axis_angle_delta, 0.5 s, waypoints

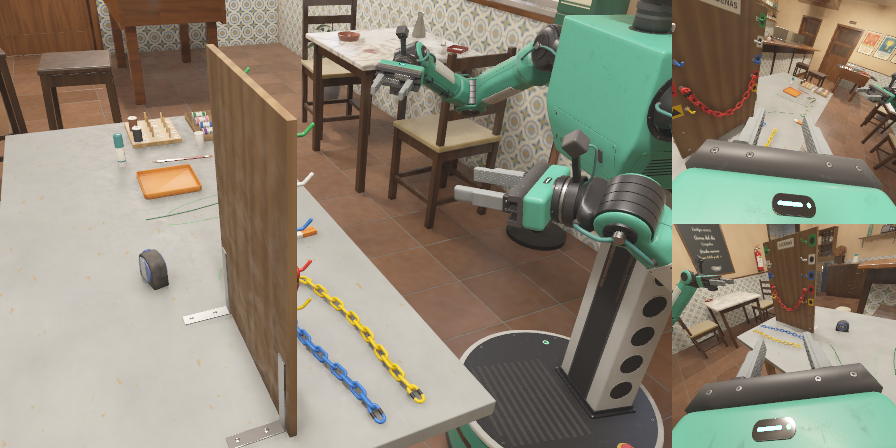R 513 -219 314, 53 84 -14, 85 -52 6, 55. L 542 325 348, 66 -73 -14, -73 -68 8, 55. Base. Camera 900 1013 713, -19 -84 -51, -98 20 4

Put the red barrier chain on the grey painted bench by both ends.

right position: 12.2 14.3 -0.2; rotation: 0.11 0.67 -0.74 25.5
left position: 7.6 2.2 -1.8; rotation: -0.08 0.46 0.89 27.7
